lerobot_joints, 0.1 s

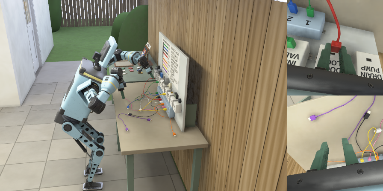R joints 148 84 -72 131 -65 114 -128, 320 -378 254, 21 0 -98, -1 100 0, 30. L joints 145 34 -108 88 -93 70 -125, 659 199 185, 50 1 -87, 0 100 1, 19. Torso joints 377. Base. Camera 185 -2397 1160, 13 90 -41, 99 -14 0
{"right_j1.pos": 148.0, "right_j2.pos": 84.3, "right_j3.pos": -72.5, "right_j4.pos": 131.0, "right_j5.pos": -64.7, "right_j6.pos": 113.7, "right_j7.pos": -128.1, "right_grip.pos": 27, "left_j1.pos": 145.0, "left_j2.pos": 34.2, "left_j3.pos": -108.1, "left_j4.pos": 88.0, "left_j5.pos": -93.2, "left_j6.pos": 69.7, "left_j7.pos": -125.2, "left_grip.pos": 17, "t1.pos": 376.5, "forward.pos": 0.0, "left.pos": 0.0, "turn_left.pos": 0.0}

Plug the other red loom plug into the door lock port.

{"right_j1.pos": 148.1, "right_j2.pos": 84.3, "right_j3.pos": -72.5, "right_j4.pos": 131.0, "right_j5.pos": -64.7, "right_j6.pos": 113.7, "right_j7.pos": -128.1, "right_grip.pos": 27, "left_j1.pos": 144.5, "left_j2.pos": 33.3, "left_j3.pos": -108.0, "left_j4.pos": 86.4, "left_j5.pos": -93.1, "left_j6.pos": 69.5, "left_j7.pos": -125.9, "left_grip.pos": 0, "t1.pos": 376.5, "forward.pos": 0.0, "left.pos": -0.1, "turn_left.pos": 0.0}
